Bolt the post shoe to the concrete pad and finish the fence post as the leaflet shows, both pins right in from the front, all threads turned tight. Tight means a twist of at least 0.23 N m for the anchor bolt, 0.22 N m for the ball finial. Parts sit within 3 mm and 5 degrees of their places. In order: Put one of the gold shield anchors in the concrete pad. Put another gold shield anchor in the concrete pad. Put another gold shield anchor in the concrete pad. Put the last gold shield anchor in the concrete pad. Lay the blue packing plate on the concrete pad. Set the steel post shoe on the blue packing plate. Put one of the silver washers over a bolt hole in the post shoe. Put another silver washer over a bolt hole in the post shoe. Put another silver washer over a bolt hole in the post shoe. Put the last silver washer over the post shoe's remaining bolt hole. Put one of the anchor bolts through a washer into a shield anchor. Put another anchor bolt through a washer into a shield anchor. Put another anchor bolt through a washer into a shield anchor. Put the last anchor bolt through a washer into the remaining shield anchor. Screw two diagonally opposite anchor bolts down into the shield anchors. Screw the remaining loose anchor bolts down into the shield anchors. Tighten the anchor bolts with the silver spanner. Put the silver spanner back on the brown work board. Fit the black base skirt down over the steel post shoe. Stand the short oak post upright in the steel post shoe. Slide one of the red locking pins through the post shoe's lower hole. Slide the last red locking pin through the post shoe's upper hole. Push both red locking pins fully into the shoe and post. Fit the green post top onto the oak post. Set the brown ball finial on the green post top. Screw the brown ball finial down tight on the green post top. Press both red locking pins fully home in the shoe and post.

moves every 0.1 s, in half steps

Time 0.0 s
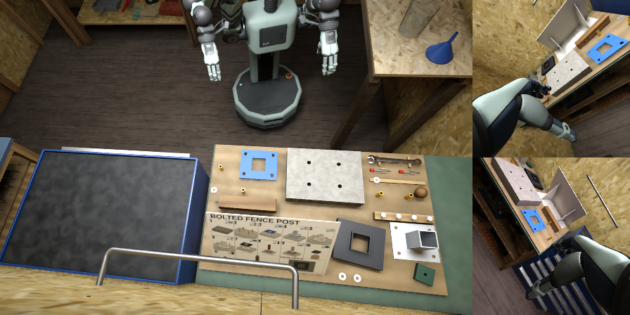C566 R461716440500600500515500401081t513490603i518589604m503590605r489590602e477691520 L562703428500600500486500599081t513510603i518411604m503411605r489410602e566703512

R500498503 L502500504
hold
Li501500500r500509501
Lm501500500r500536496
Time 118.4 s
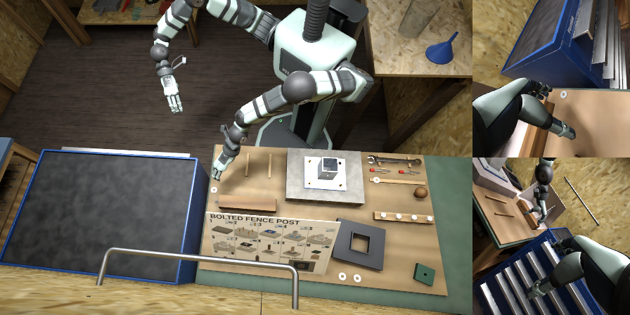C566 R419730412506596474523473406081t513490603i518589604m503590605r489590602e454651467 L462755347500600500570500571080t512507604i518415606m503415605r489414602e530658369

hold
Li499499500m500506500r500502501
Lt500501499i497498499m500528493r500516499
Lt500503499i496497499m501544474r501545484
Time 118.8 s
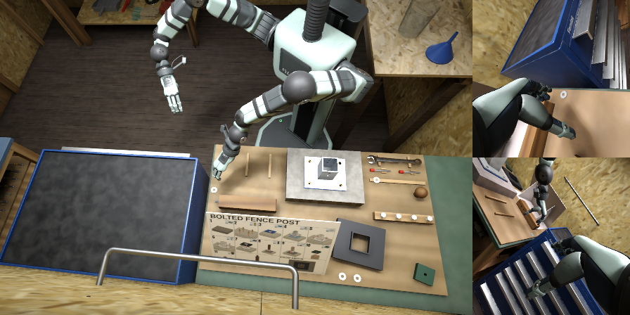C566 R418730413506596474523473406081t513490603i518589604m503590605r489590602e454651467 L462755347500600500570500571070t512507604i516415605m503435602r489426602e530658369

Lm502538461r502548462
Li498497499m502517469r502530457
Lm501505483
Lm500501494
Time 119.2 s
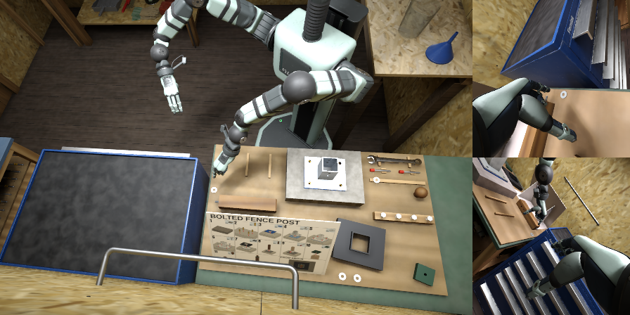C566 R418730413506596474523473406081t513490603i518589604m503590605r489590602e454651467 L462755348500600500570500571061t512510603i513411604m505463565r491466558e530658369

Lm500501497r500500497
L501502496t501494501i500502500
L492512485t501491499i500505501
L478524470t500489495i500507500
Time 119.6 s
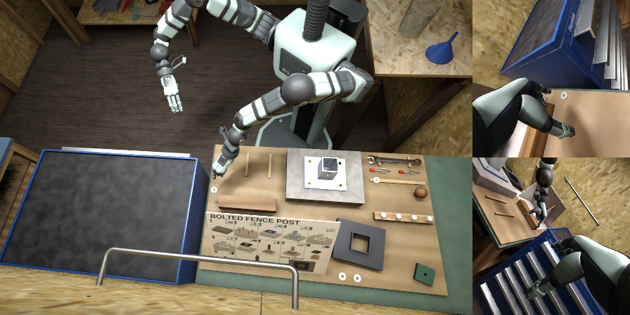C566 R419730413506596474523473406081t513490603i518589604m503590605r489590602e454651467 L460757345500600500570500571050t513503604i513417606m505463563r491466556e529659368

L465540454t500489489i500508494
L461548445t500489488i500509490
L461548445500498500500t500490491i500508487
L467540456t500495496i500508491
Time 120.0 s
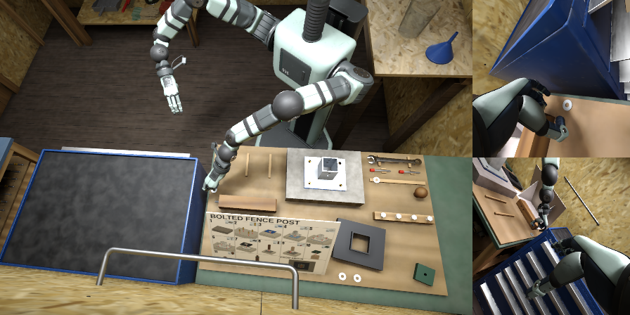C566 R418730412506596474523473406081t513490603i518589604m503590605r489590602e454651467 L451768334500600500570499572030t513489591i513429594m505463563r491466556e523673365

L483534474t500497499
L495528490t500497500i500504499
L500514497t500498500i500501500
Lt500493499i501507499m500500499r500500498
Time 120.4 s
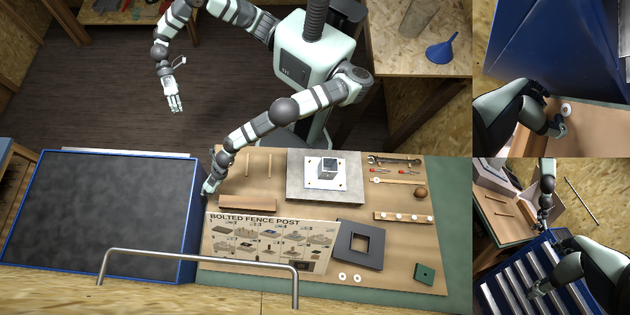C566 R419730413506596474523473406081t513490603i518589604m503590605r489590602e454651467 L449772331500600500569500572024t513486591i513434591m505463563r491466556e521681364

Lt500500499i500502500m500500499r500500499
L504500501t500498499i500504499
Lt501491498i502510497m500500498r500500498
Lt500501501i500499501m500500501r500500501
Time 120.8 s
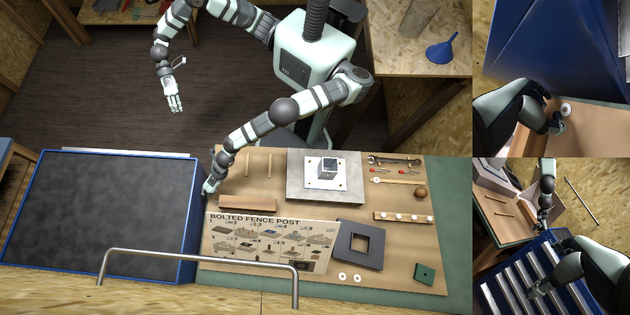C566 R418730413506596474523473406081t513490603i518589604m503590605r489590602e454651467 L449773331500600500570500572013t514479589i515443590m505463561r491466554e521681364

Lm500500501
hold
L503500500
L504512501t500501500
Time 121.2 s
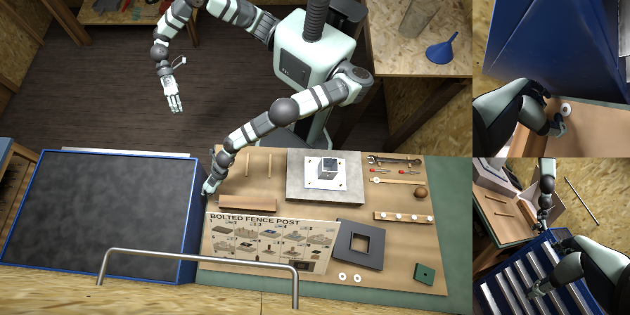C566 R418730413506596474523473406081t513490603i518589604m503590605r489590602e454651467 L449773331500600500569500572022t513485591i514437592m505463562r491466556e521681364

L504524501
L504528501
L504526501
L503522500
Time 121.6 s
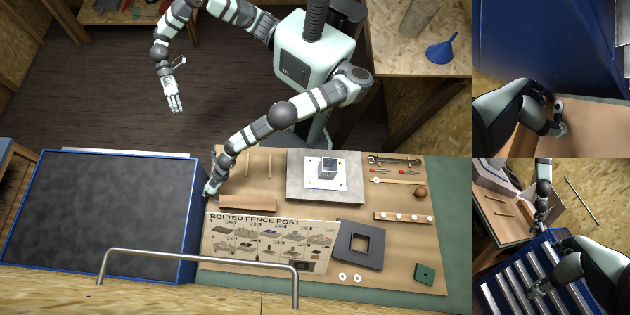C566 R418730412506596474523473406081t513490603i518589604m503590605r489590602e454651467 L449779331500600500570500572022t513485591i514437592m505463562r491466556e520685364

L504518501
L503508500
hold
Li500499500
Lt500498500i500502500
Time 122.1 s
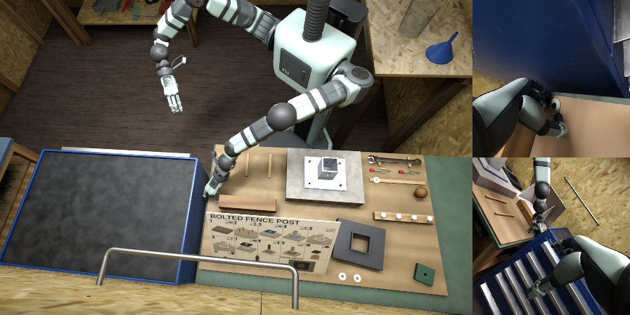C566 R419730413506596474523473406081t513490603i518589604m503590605r489590602e454651467 L449781331500600500570500572022t513485591i514437591m505463562r491466556e520688364

Lt501495500i501505500
hold
Li500505500
L504500501t500498500i500505501
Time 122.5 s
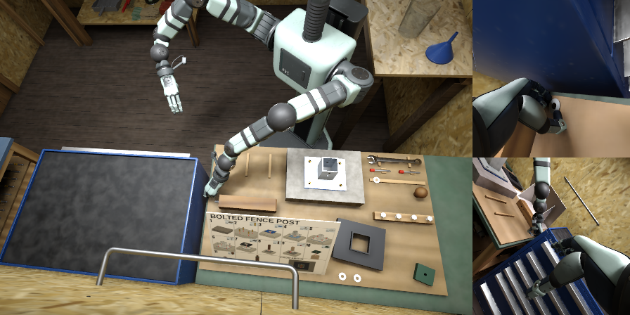C566 R418730413506596474523473406081t513490603i518589604m503590605r489590602e454651467 L449781331500600500570500572014t514480591i514443591m505463562r491466556e520688364

Lt500498500
Lt500498500i500505501
Lt500500499i500501500
Lt500499499i500503499m500500499r500500499
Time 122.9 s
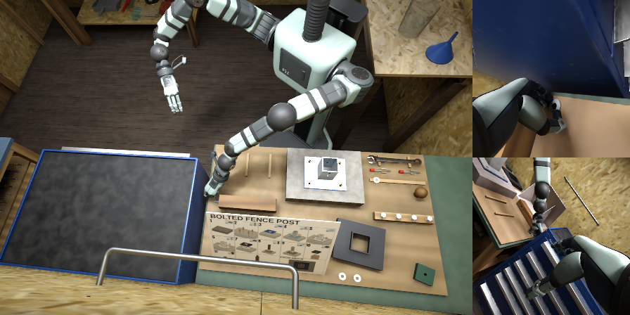C566 R419730413506596474523473406081t513490603i518589604m503590605r489590602e454651467 L449781331500600500570500572012t514479590i514445592m505463562r491466556e520687364

Lt500497499i501504498m500500497r500500497
hold
Lt501496499i501505498m500500497r500500498
Lm500500497r500500498
